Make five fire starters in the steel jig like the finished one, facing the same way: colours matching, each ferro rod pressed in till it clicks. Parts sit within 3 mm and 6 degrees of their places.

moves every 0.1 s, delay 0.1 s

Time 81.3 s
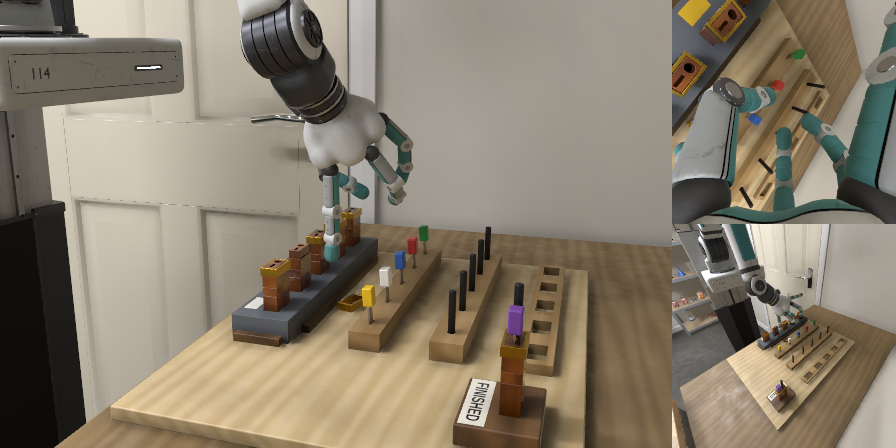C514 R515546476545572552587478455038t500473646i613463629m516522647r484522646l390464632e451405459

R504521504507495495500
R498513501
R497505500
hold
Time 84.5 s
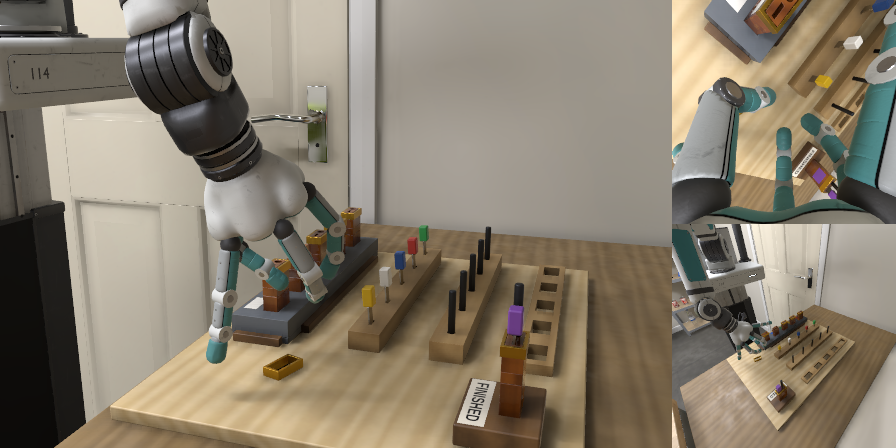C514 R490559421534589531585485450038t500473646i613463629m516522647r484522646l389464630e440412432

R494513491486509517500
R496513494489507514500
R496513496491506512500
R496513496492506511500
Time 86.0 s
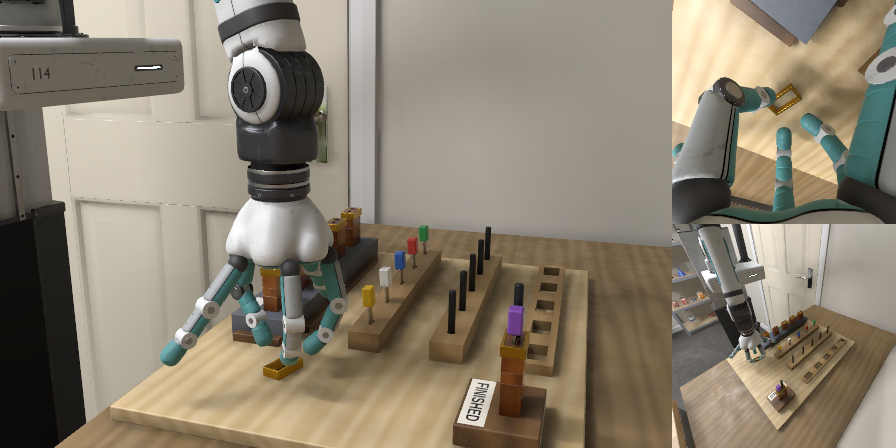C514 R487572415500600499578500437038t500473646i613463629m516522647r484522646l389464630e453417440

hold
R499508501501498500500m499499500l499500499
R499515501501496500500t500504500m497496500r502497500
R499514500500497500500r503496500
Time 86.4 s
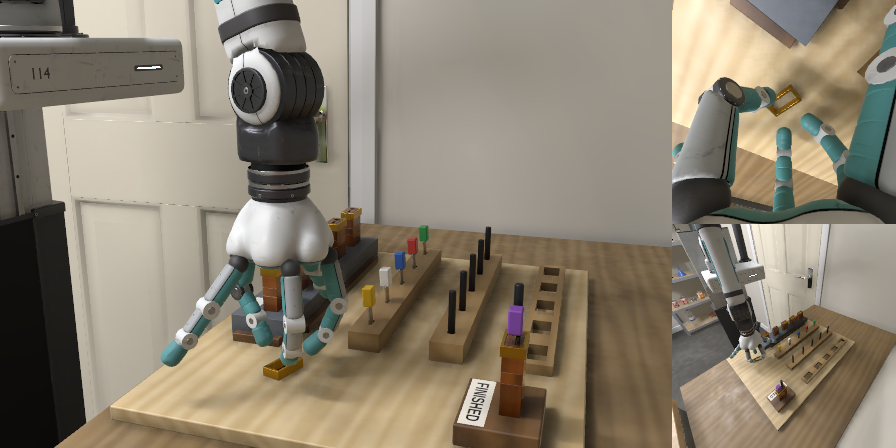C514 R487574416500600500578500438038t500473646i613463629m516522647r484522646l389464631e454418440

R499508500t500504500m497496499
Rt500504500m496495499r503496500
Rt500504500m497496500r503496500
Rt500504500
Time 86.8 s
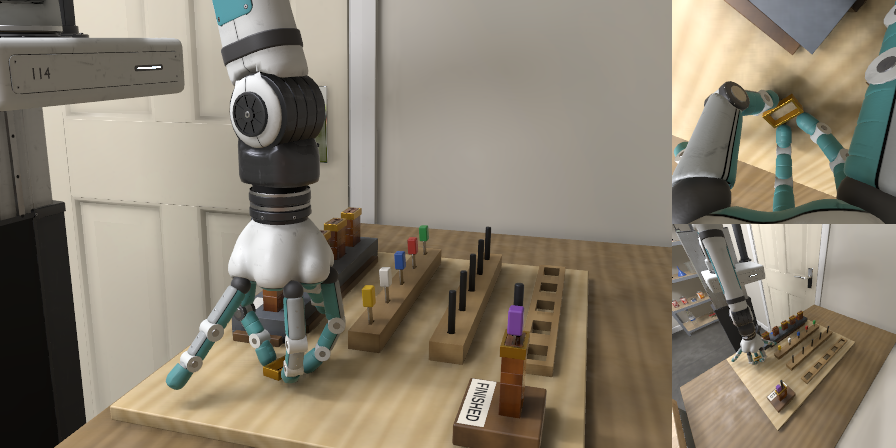C514 R487578416500600500580500440028t500478646i613463629m513517646r486518647l390464632e456421438

Rt500504500m497496500r503495499
Rt500499500m499500500r504495499
R499499501t500499500r504495500
R498490501t500504498i499500501m498497498r501498499
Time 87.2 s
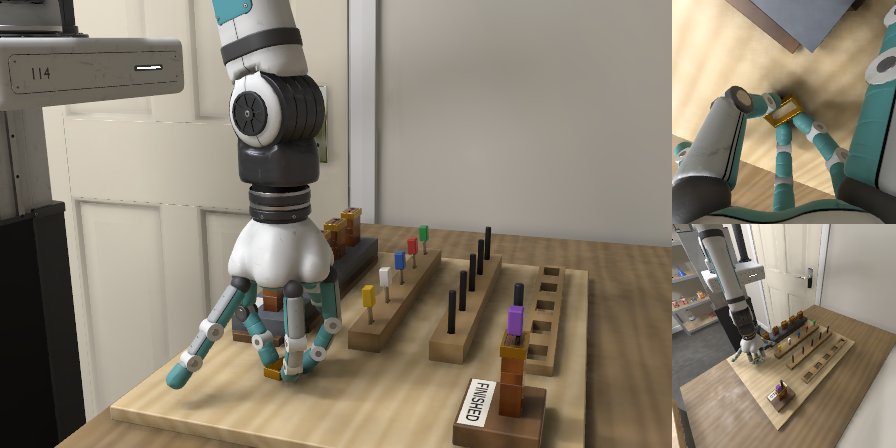C514 R487578416500600500580500440022t500481647i613463629m510515647r489516647l390464632e456421438

R499479502500499500500t500509496i496501503m497495497r501497497l501500501
R500466507500496500500i493502506r501498497l504501503
R499459515500494500500t500507497m498495498r501497498l505502505
R500461526500493500500t500505498i494502505l505502504
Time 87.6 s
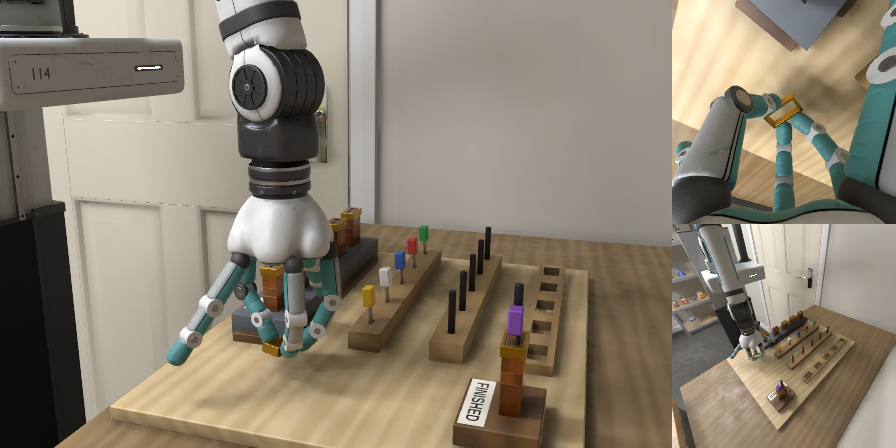C514 R487570417500600500581500442020t500482646i609465632m509515646r489515646l391465633e452414442

R501468538501492500500i494502505r501496498l506502505
R502479546501491500500i494502505l506502504
R501487550500490500500
R501493551500490500500t500506497i498500501m499495498l501500501
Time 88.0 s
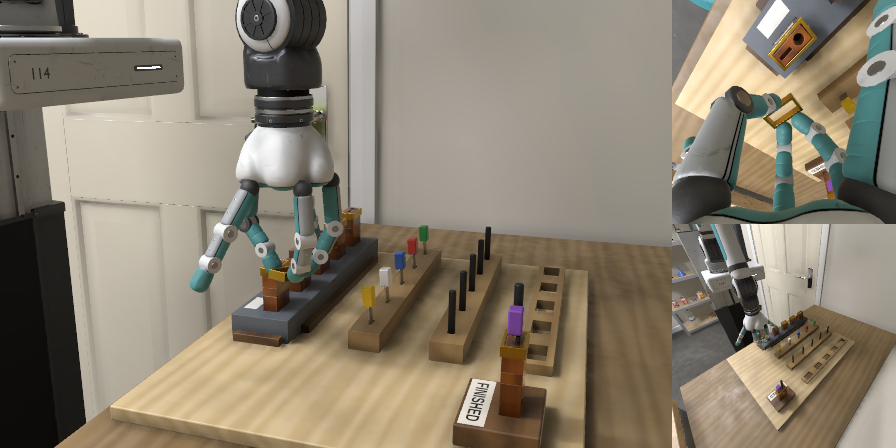C514 R488556432500600500588500452020t500482646i603467638m509514646r490515646l398467638e447403454

R501496551501492500500i501500499m500495498l503501502
R501498545501493500500
R501498537501495500500i503499498l501500500
R499502525501497500500l501500500
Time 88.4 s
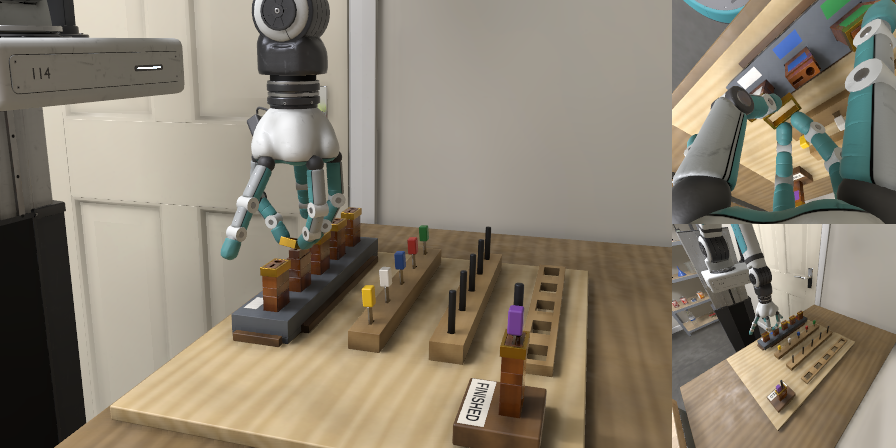C514 R489554451500600500593500462019t500482646i599468641m509513646r489515646l401468640e447400466

R499505514r500495499l501500501
R499504506l503501502
hold
Rr501495498l500500499
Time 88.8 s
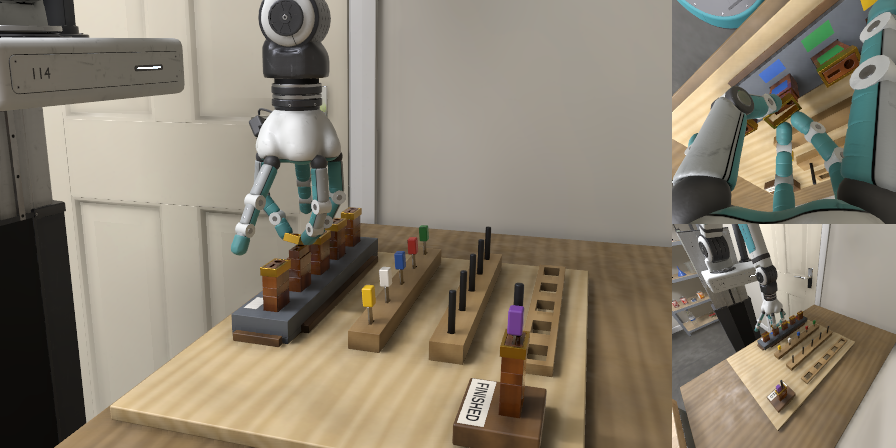C514 R489556461500600500594500466019t500482646i601467639m509513646r489515647l403468642e449400470

Rl499500499
Rl501500500
hold
R499499499
R499499498
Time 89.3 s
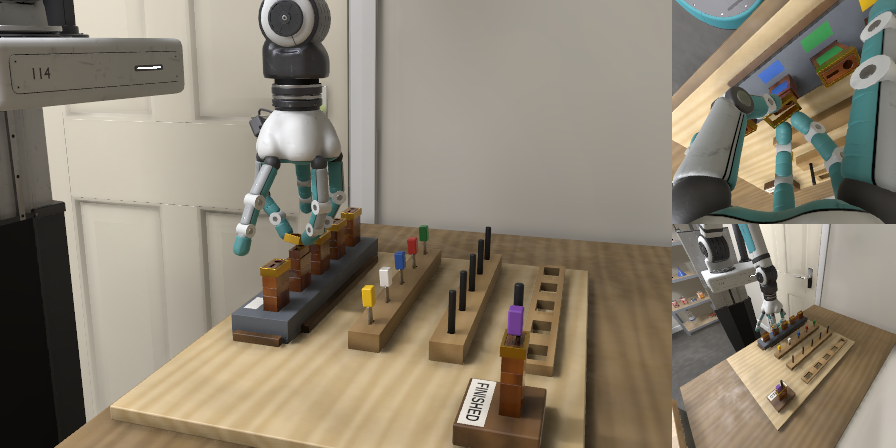C514 R489556461500600500594500466019t500482646i602467639m509513646r489515647l405469642e449400470

hold
hold
hold
R498499500503498496500
R497499500505497492500
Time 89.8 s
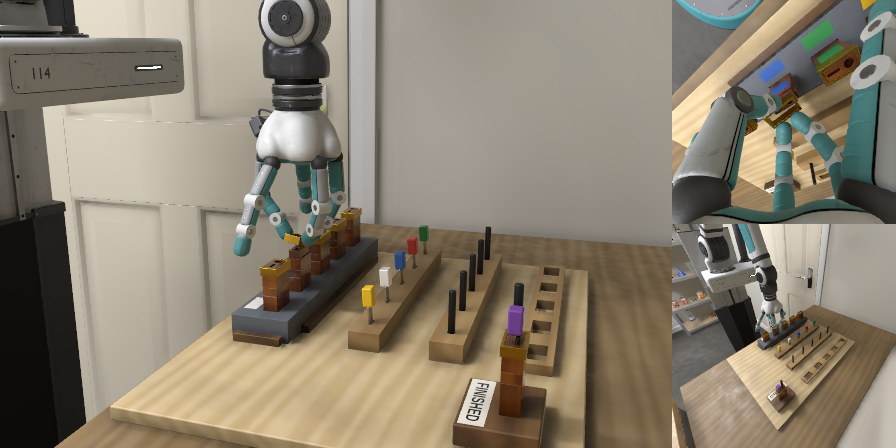C514 R489556461500600500594500466019t500482646i602467639m509513646r489515647l406469642e449400470

R496500498505497492500
R497500498505497493500
R498500499505497493500r500494498l501501501
R499500499505498493500
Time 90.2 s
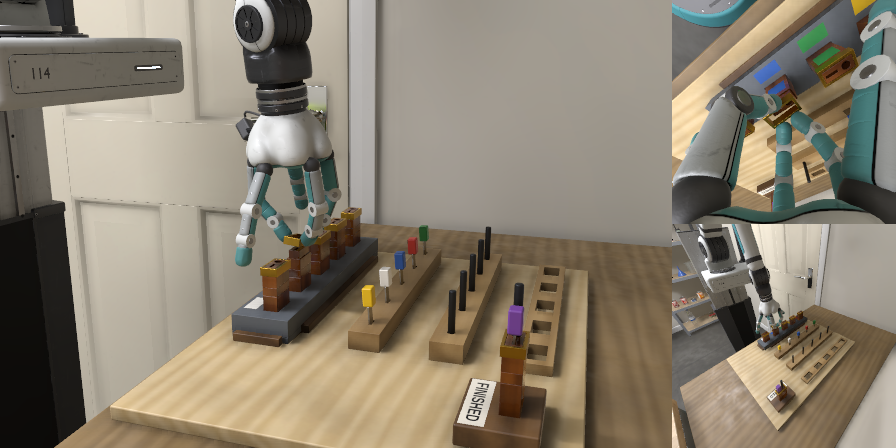C514 R488556461509599507595493469019t500482646i602467639m509513646r489515647l406469642e446399466

R498501499505498493500
R498500499503498495500
hold
hold
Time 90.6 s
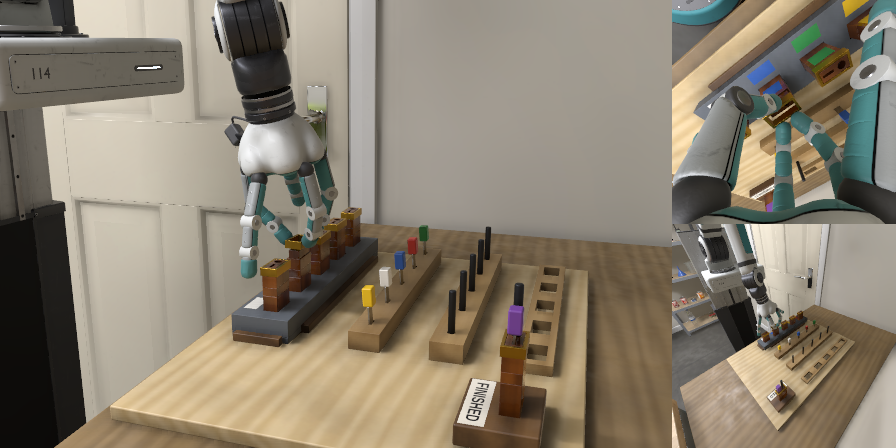C514 R489557461519597514595486472019t500482646i602467639m509513646r489515647l406470643e446399463

hold
R499499500500500499500
R498499501500499499500
R498500500500499499500
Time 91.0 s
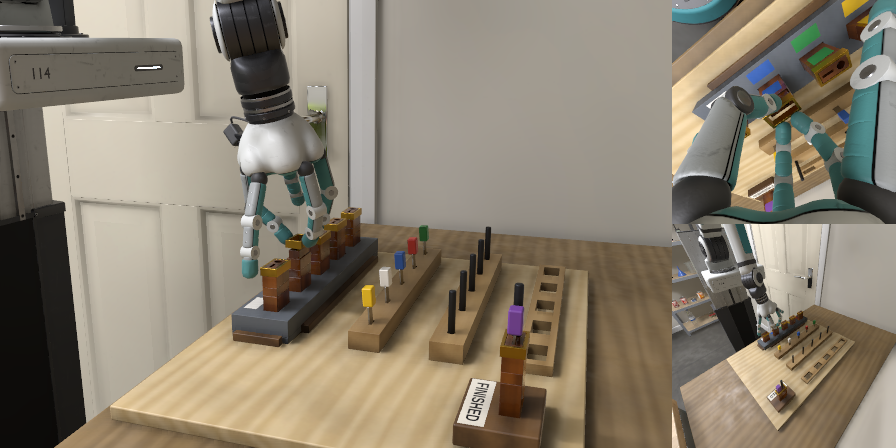C514 R489556461519597514595485472019t500482646i602467639m509513646r489515647l407470643e446399463

hold
R499501500
R499502500
R498503500t500505498m501497499r501494497
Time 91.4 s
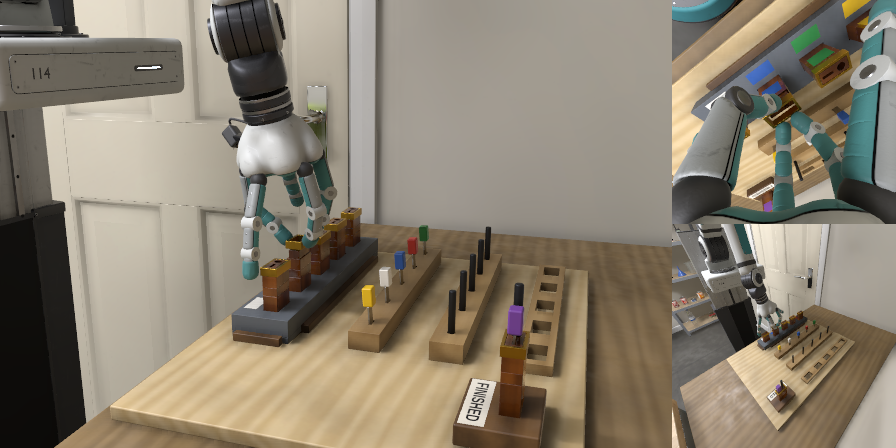C514 R489557461520597514595484473019t500482646i602467639m509513646r489515647l407470643e446400463

R498504499
R498504500
R499503500
hold
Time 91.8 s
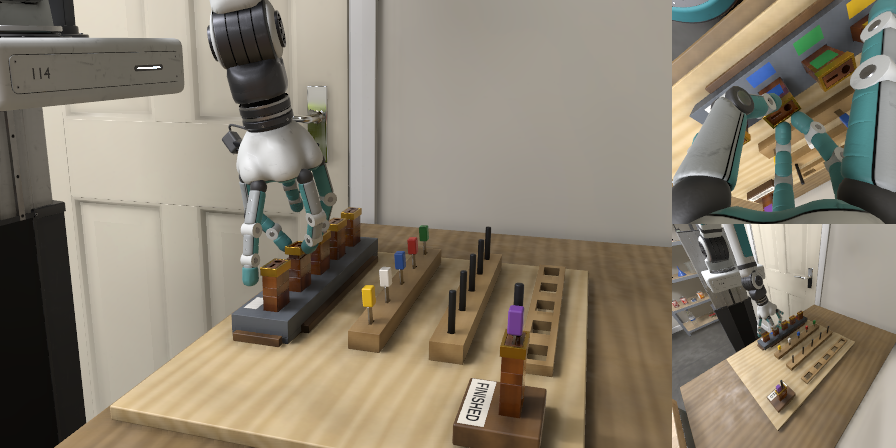C514 R488559461520597514595485473019t500482647i602467639m509513646r489514646l407470643e448401462

hold
hold
Rt500503499m500499500r500498499
R499500500t500501500m500499500r500499500
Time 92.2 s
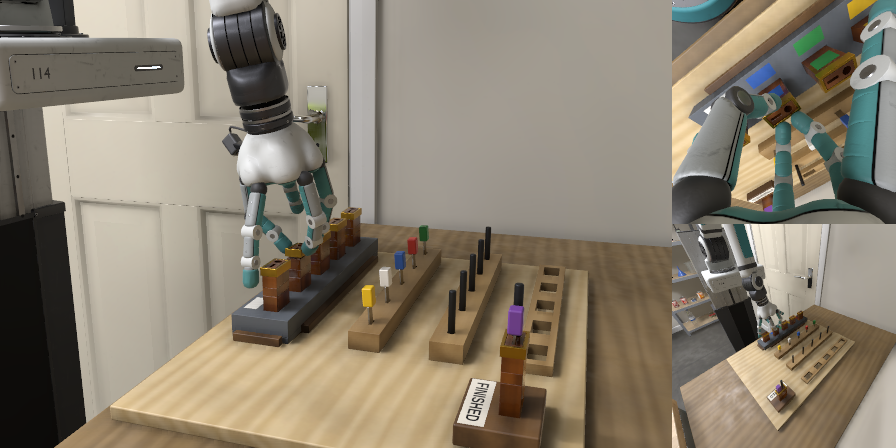C514 R489559461520597514595484473019t500482647i602467639m509513646r489514646l407470643e448401462

Rt500499500m500501500r500501500
Rm501501500r500501500
Rt500499500r499501500
R498498499t500498500m502502500r499501500
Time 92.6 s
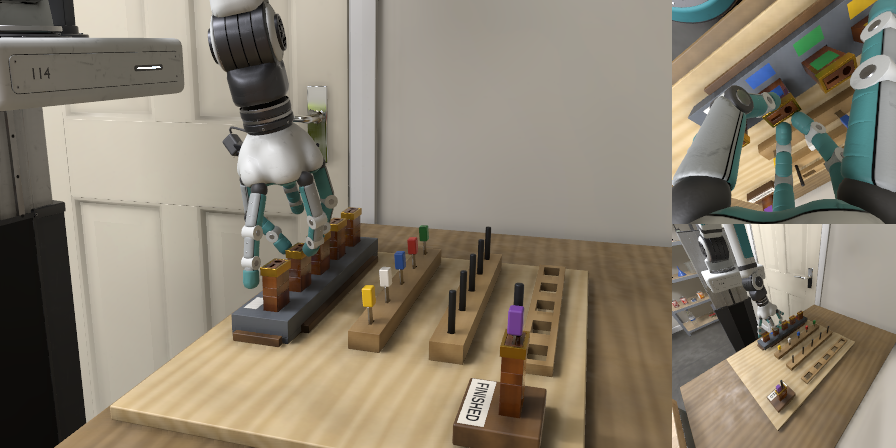C514 R489559461520597514595485473021t500481647i602467639m509514646r489515647l407470643e448401462

R498490499t500495500m503504500r497504500l499500499
R500480499i506498495m504505500l490497494
R505475495i508497493l487496492
R510474491499500501500m503503501r499502500l487496491
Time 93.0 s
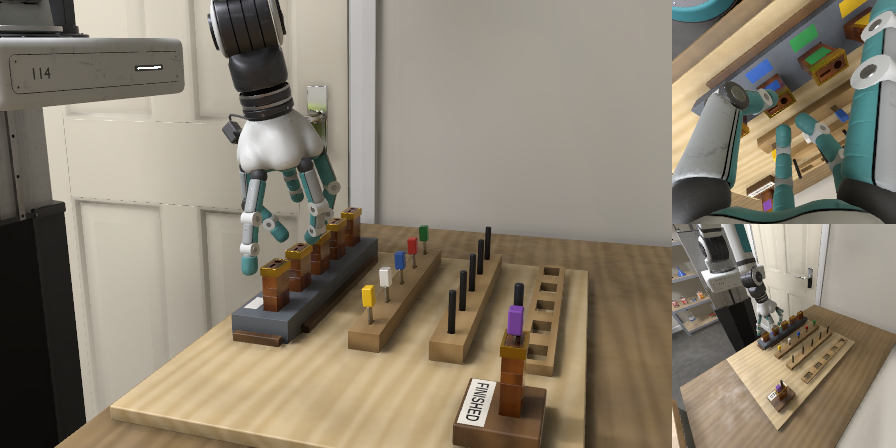C514 R489554461520597515595484473030t500476647i603466637m513518646r486519647l401468640e445399464

R519479484499501503500i507498494l491497493
R530487476498502504500i507498494
R537494470496502505500i507498494
R539498469496502505500i504499496l496498496
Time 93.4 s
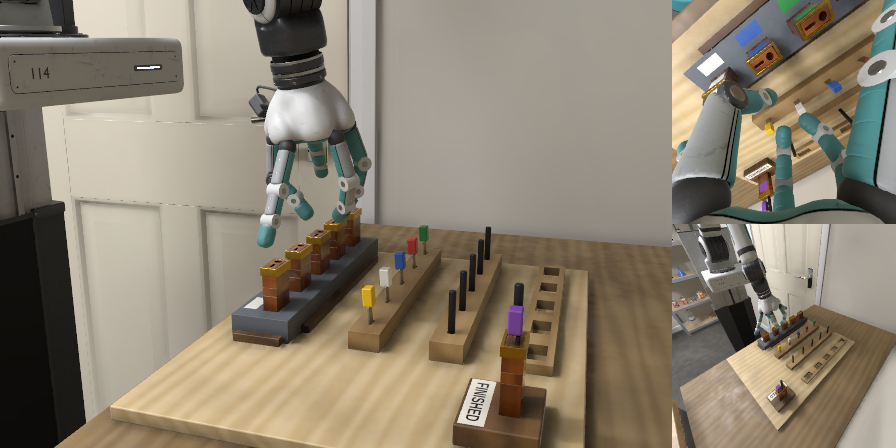C514 R499547453516598512595488472033t500475647i609464632m515520647r485520647l391465633e441396464

R539500469496502506500
R539502469496502506500i502500498
R538505469495502505500i504499496l497499497
R537509470495502505500i504499496
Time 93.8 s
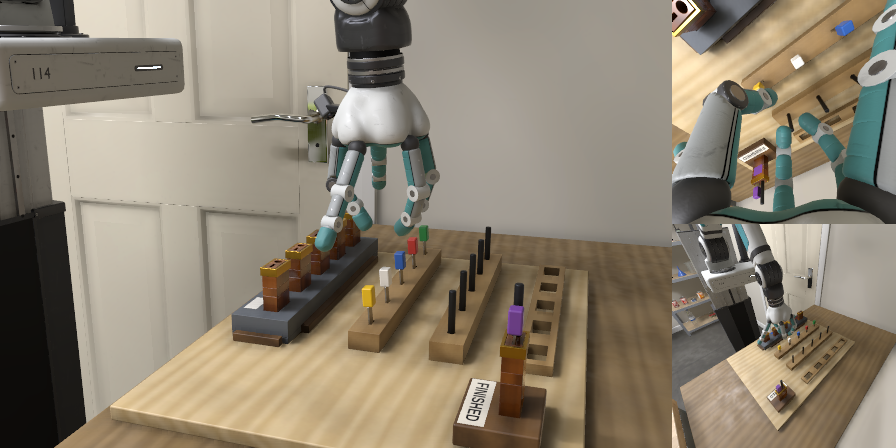C514 R514547441508599507595494470033t500475647i610465632m515520647r485520647l389464631e451404460

R533513474496502504500
R527517479498501503500i504498496
R518519485498501502500
R508518492i503499497
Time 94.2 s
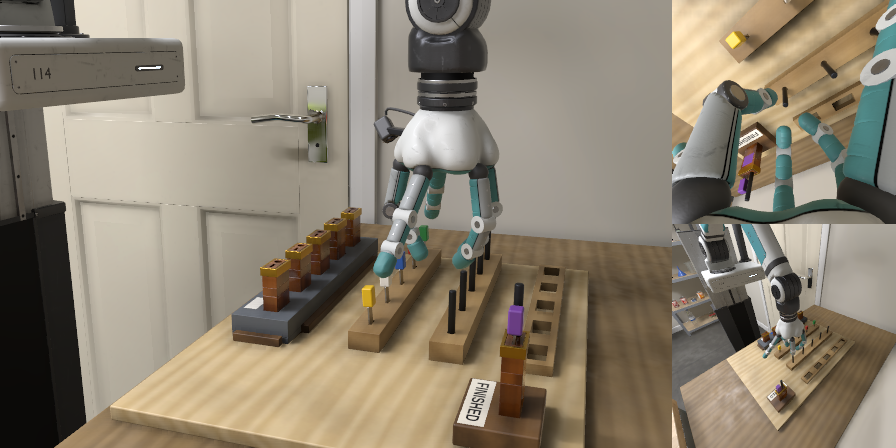C514 R530554429501600501595500468033t500475647i611464631m515520647r485520647l389464631e462417455

R502513497499500500500i500500499
hold
R499500500
Ri501500500
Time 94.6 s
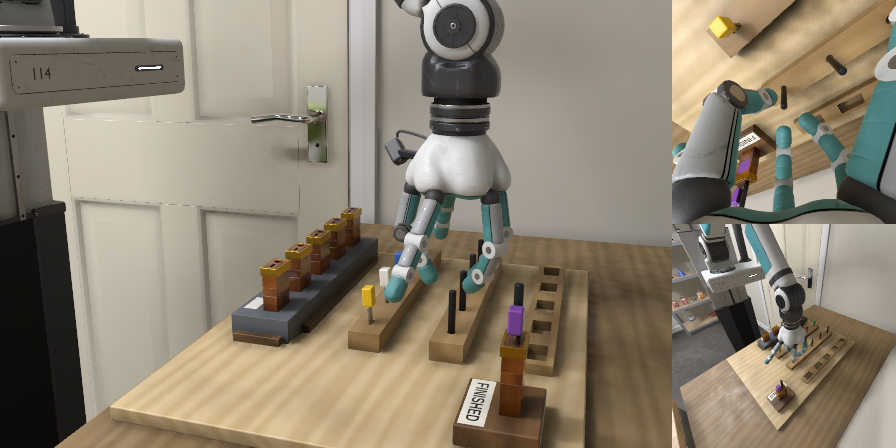C514 R531559428500600500595500467033t500475647i612464629m515520647r485520647l389464631e466423454

Ri500500501
Rt500504500i500500501m498497500r502497500l499500498
Rt500504499i498501502m498497499r502498499l499500499
Rt500502500i499500500m499499500r501499500
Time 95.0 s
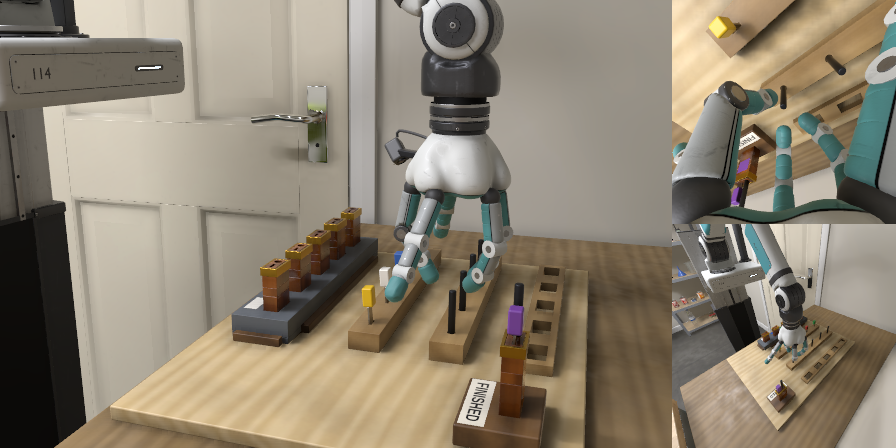C514 R532559428500600500595500468030t500477647i613463629m514519647r486519647l389464631e466422454

Rt500501499i501500499m499499499r501499499
Rt500501500i503499497m499499500r501499500l496499496
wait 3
Rt500499500
R499504500t500503500i502499498m498498500r501498500l498499498
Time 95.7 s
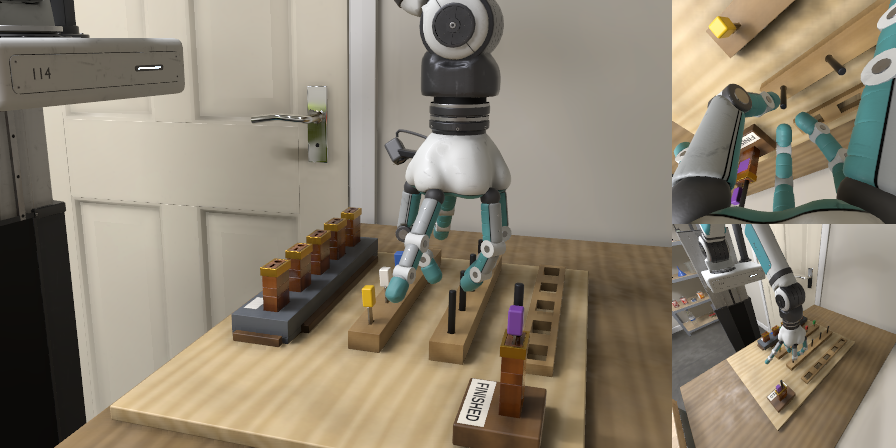C514 R532559428500600500595500468025t500480647i611464631m512517646r488517646l390464632e466422454

R499513500t500505500m497496500r502497500
R499517500r502497500
R499514500t500505500i501500499m497496500r503496500
R499508499t500505500m497496500l498499498
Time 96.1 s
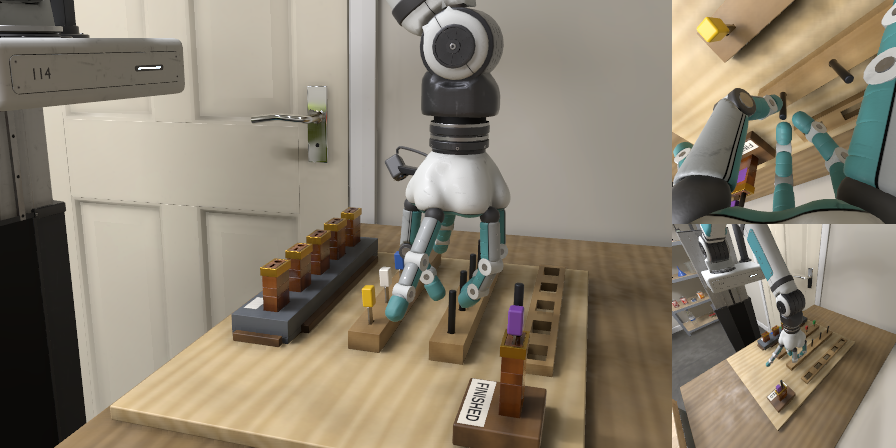C514 R532564428500600500595500468018t500484647i613463629m510514647r489515646l389464631e468426453

Rt500505500m497496500r503496500
Rt500505500m497496500r503496500
Rt500505500m497495500r503496500
R498499500t500505500m497495500r503496500
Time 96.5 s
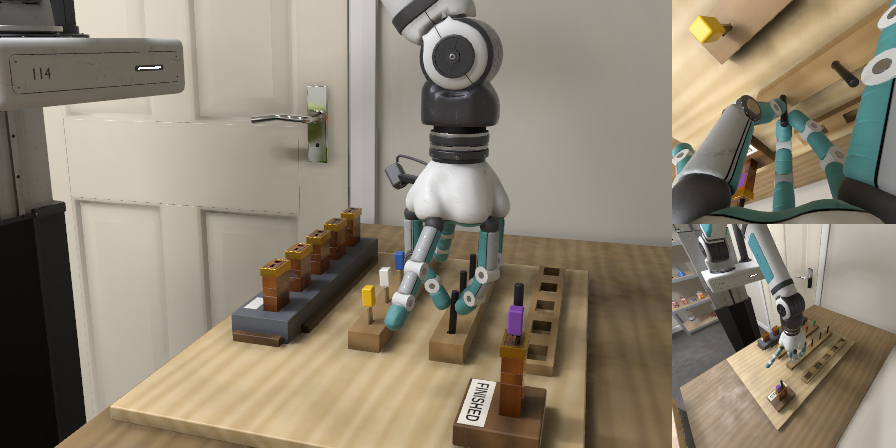C514 R532566428500600500595500468007t500490647i611464631m507510647r492511647l388464630e468427453

Rt500500499m499499499r504495499
R499494500t500510494i500500499m494492494r505493495l501500500
R499485500t500519487i498501502m489486488r510487489l503501503
R498472500t500523484i495502504m487484487r511485487l506502505
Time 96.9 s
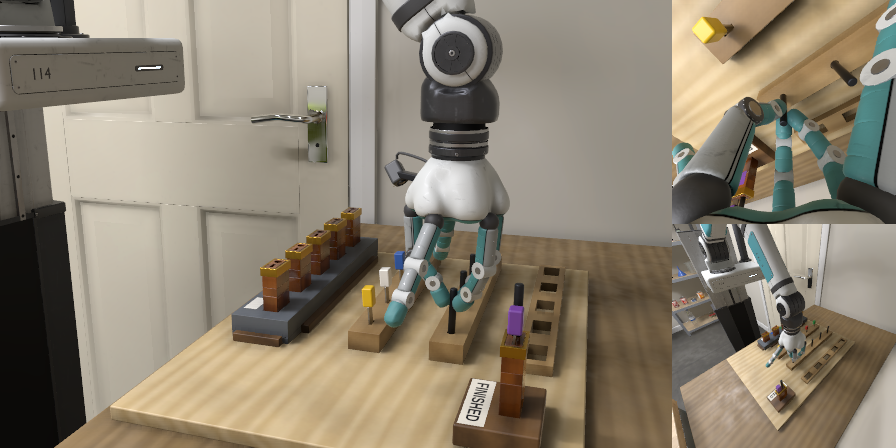C514 R532564428500600500595500468003t500491647i610464632m506507647r494508647l390464632e468426453

R496462501t500518488i494502505m490487490r509488490l506502505
R487460504i494502505l506502505
R473466510i494502505r509487490l506502505
R460476514
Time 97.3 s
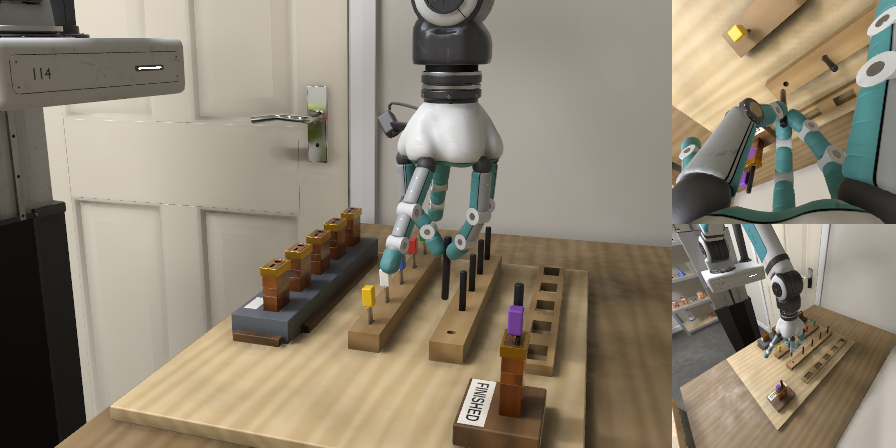C514 R528549429501600500595499468002t500492646i604467637m505507647r494509646l396466637e462417455

R454486517t500519487m490486489r510486489
R452493518t500520486m489485488r510485488
R453495518
R453495518t500521485m489484487r511485487
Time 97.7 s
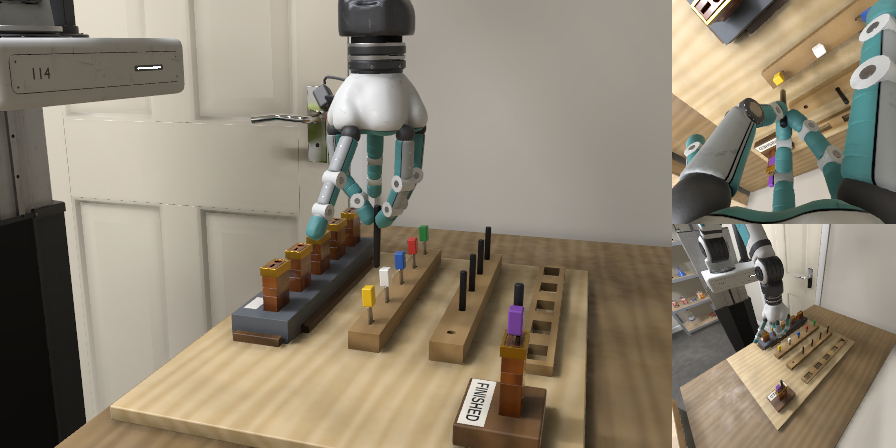C514 R509544437501600500595499468002t500492646i600468640m505507647r494508646l400467640e450404460

R453496517
R456496516r511485488
R461496514
R471499511
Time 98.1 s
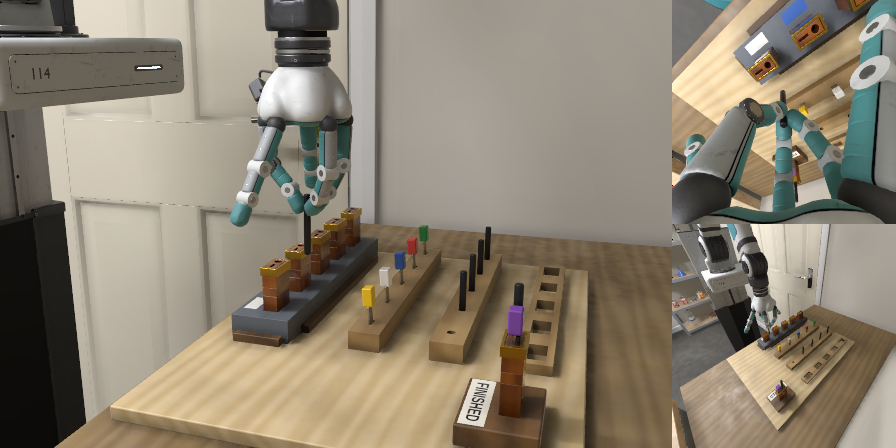C514 R490543444501600500595499468002t500492646i600468640m506507646r494508646l400467640e439395464

R482504506
R491505503t500522484m488484486r511484487
R496502500501501501500
R498500500m487483486r512483487
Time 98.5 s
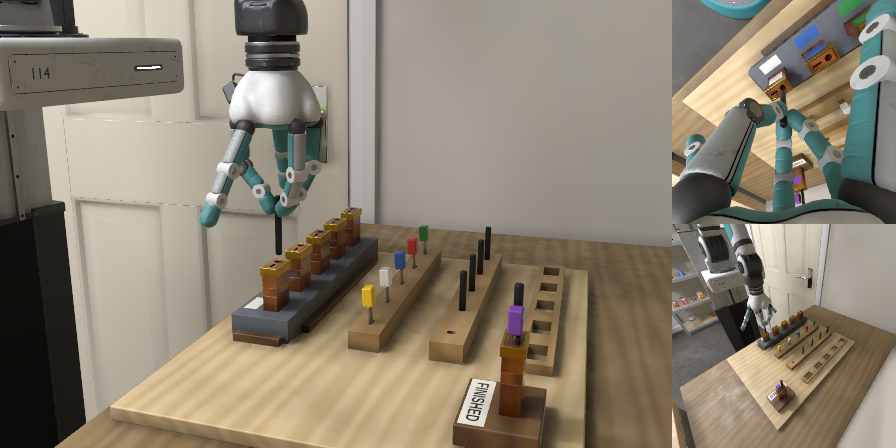C514 R483544447500600500595500467002t500492646i600468640m506507646r494508646l400467640e436393466

Rt500523483r512483486
hold
R498500499m487482485r513482485
R498502499500500499500
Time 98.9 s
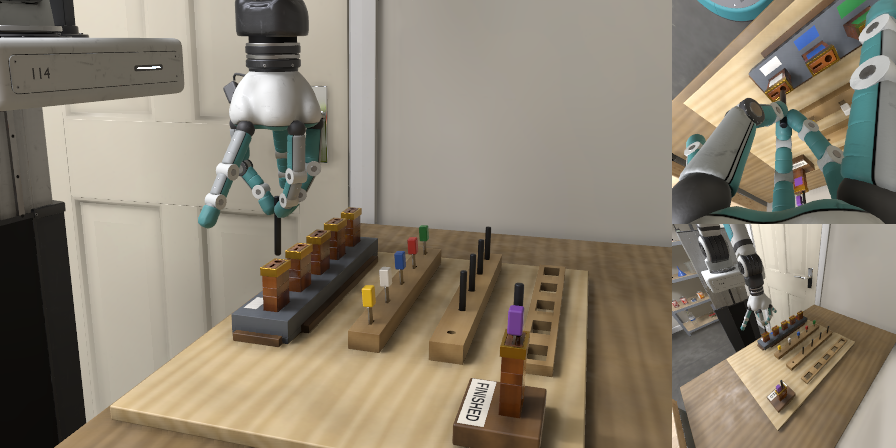C514 R483544447500600501594501467002t500492646i600468640m505507646r494508646l400467640e436393465

R498504500501500498500
R498505500
R498508500
R498511500
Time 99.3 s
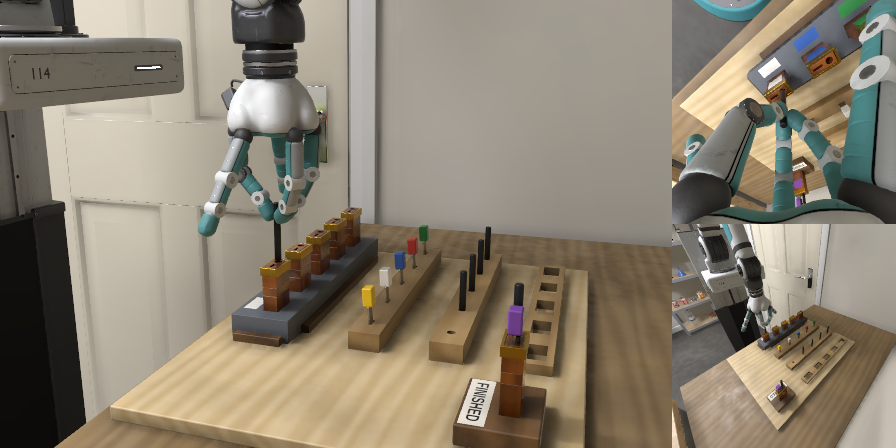C514 R483546447501600501594499467002t500492646i600468640m505507646r494508646l400467640e437394465

R499511500
R499510500
R499509499
R498508499
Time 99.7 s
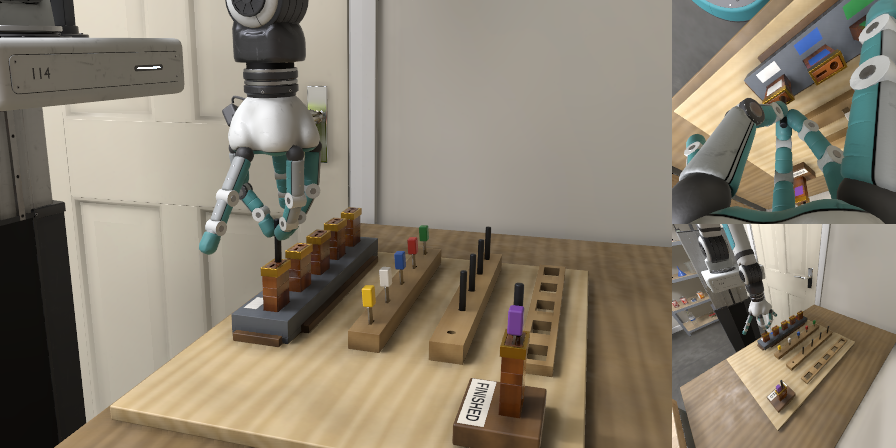C514 R483551447501600501594499467002t500492646i600468640m505507646r494508646l400467640e441397463

R499506500
R498506500
R498506500
hold
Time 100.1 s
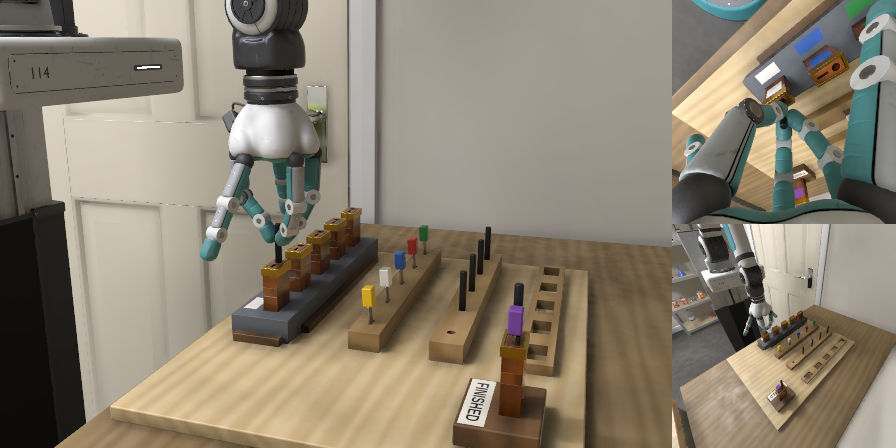C514 R483553447502600501594499467002t500493646i600468640m506507646r494508646l400467640e443398462

R498502500
R498496499
R499494499
R499494500
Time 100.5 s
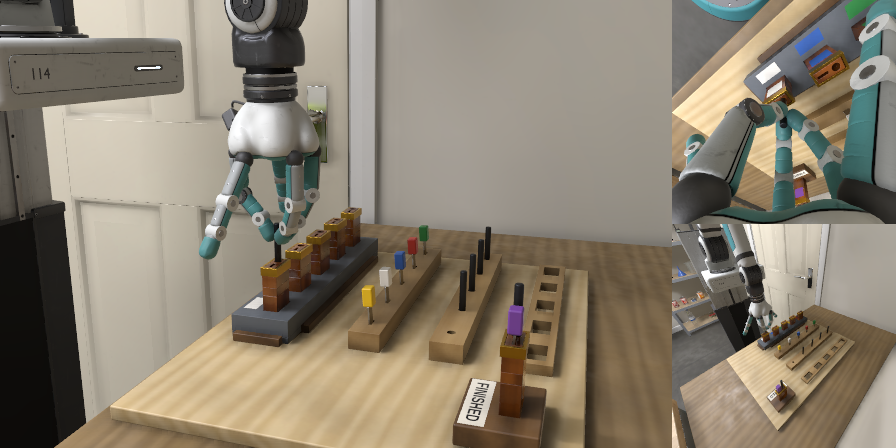C514 R483552447501600501594499467002t500493646i600468640m506507646r494508646l400467640e442397463

hold
hold
hold
R498502499t500513492m493490493r507491493
R498504499t500499500m500499500r500499500
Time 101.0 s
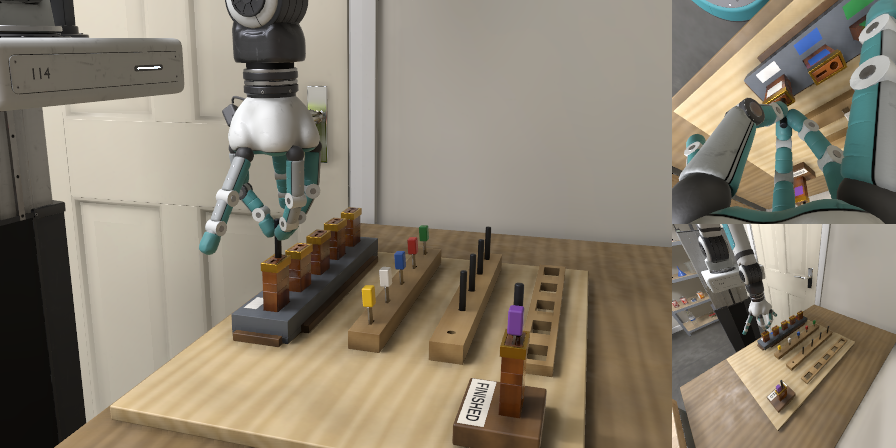C514 R483551447501600501594499467002t500493646i600468640m506507646r494508646l400467640e441397463

R499503499m500501500r500501500
Rm500501500r500501500
Rt500500499m500501499r499501499
R498498500m500501499
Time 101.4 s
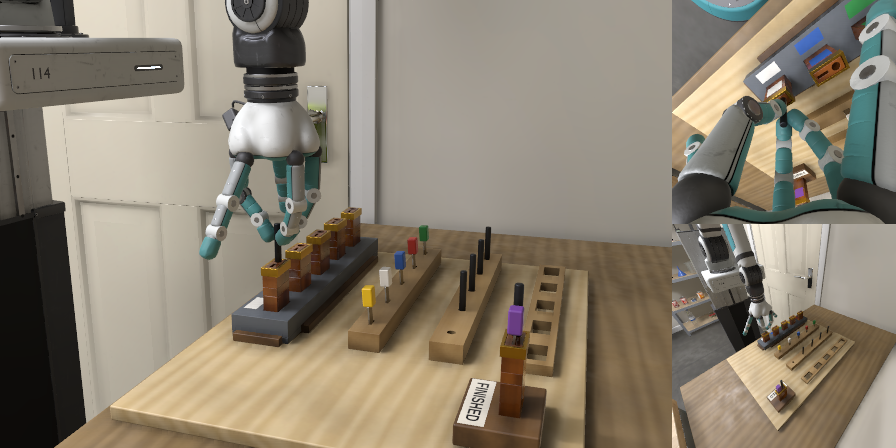C514 R483552447501600501594499467006t500490647i600468640m507508647r493510646l400467640e442397462

R498490500t500495499i501500499m503504499r497504499l499500499
R501481500t500490499i506498495m506508499r494508500l493498495
R512479502500503500500t500487500i510497492m507510500r493510501
R526485503500506500500t500489501i509497492m506509501r494508501l491497493
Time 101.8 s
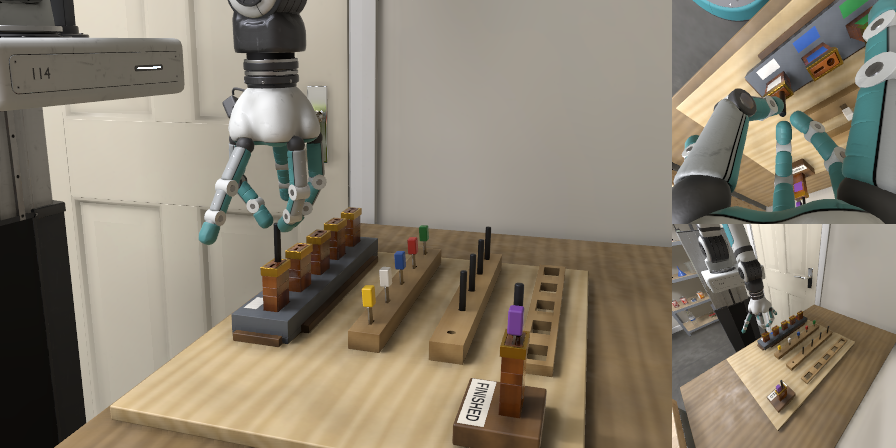C514 R484547447501600501594499466018t500483645i603467638m510513645r489515645l397466638e439395464

R539494505500510501500t500494501i507497494r497504501l493498494
R546502506500514501500i505498496l494498495
R548511506499517500500
R544517506499517500500
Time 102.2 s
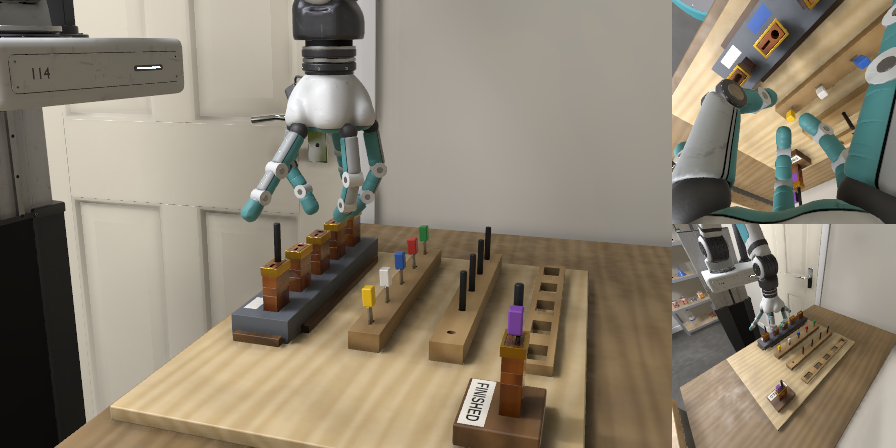C514 R502546449500600501587500451034t500475646i612464630m515520647r485520646l389464631e444398466

R533523504500514500500i501500499
R521527503500510499500l499500499
R509525501500506499500i502499498
R503519500500503499500
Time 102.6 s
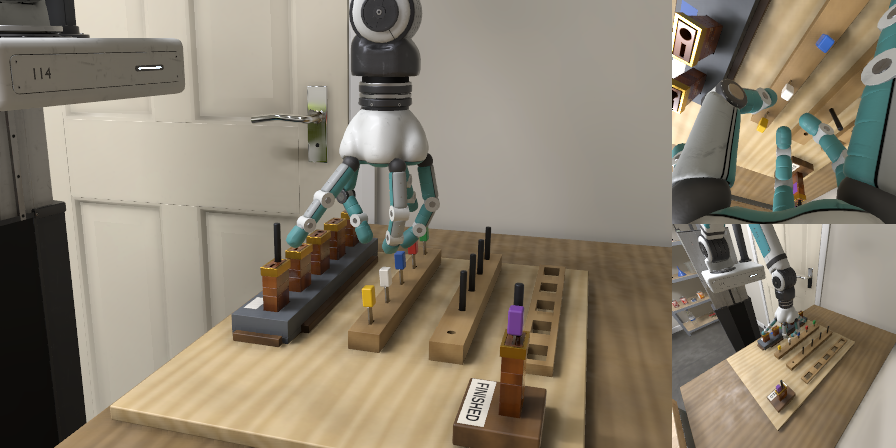C514 R514555451499600500577500436034t500475646i611464631m515520647r485520647l388463630e458409465

R500510500
hold
hold
hold
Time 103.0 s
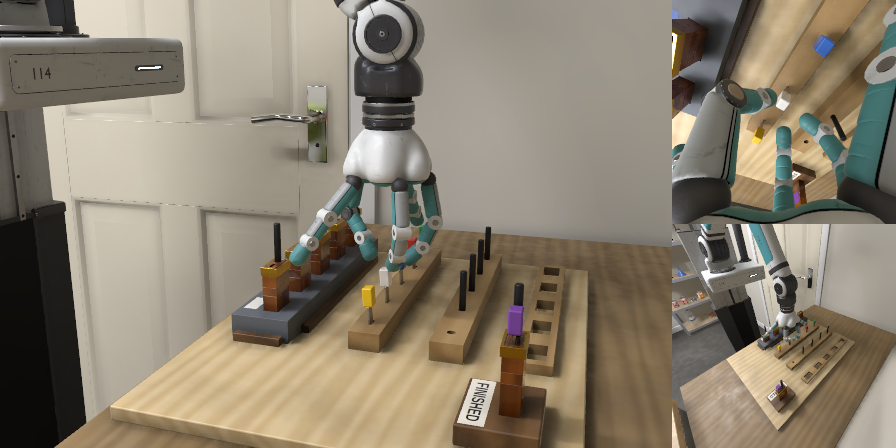C514 R515560451500600500575500434034t500475646i613463629m515520647r485520647l387464629e461412465

R498507499500501500500t500501500m499499500r501499500
R497515500500502500500t500505500m497496500r503496500
R497515500
R499509500t500505500m497496500r503496500
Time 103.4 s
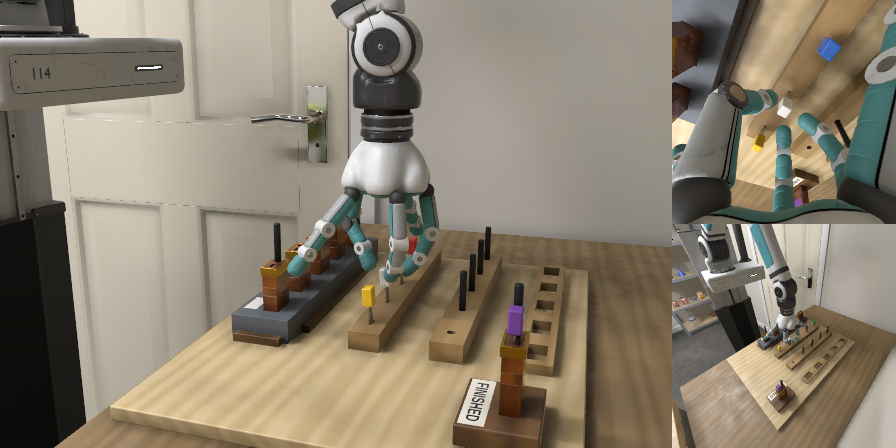C514 R515565451500600500574500433030t500478647i613463629m514518647r486519647l387464629e463414464

R499504500t500505500m497496500r503496500
Rt500505500m497496500r503496500
Rt500505500m497496500r503496500
Rt500505500m497496500r503496500
